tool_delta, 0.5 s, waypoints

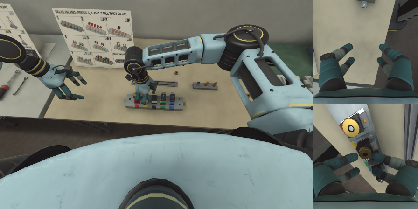R -39 476 249, 14 99 -7, 45 0 89, 27, tips 19 -21 109, 19 22 109, -19 21 109, -19 -21 109. L -349 405 244, 22 98 2, 7 0 -100, 58, tips 19 37 131, 19 -37 131, -19 -36 131, -19 37 131. Base. Camera 570, 0 92 40, 100 0 0

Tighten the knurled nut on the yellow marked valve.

R516520498477500357500t500500500i500500500m500500500r500501500 L500500500500500500501t500500500i500500500m500500500r500500500 B500500500
